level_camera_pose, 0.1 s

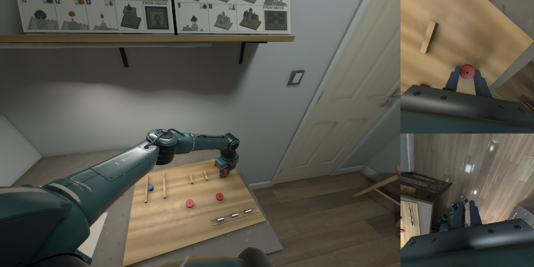R 526 309 0, 1 100 0, 65 -1 -76, 12. L 125 565 441, 0 100 0, 84 0 55, 32. Base. Camera 590, 0 58 82, 100 0 0
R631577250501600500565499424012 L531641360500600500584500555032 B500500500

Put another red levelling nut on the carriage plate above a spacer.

L531639360500600500584500555021
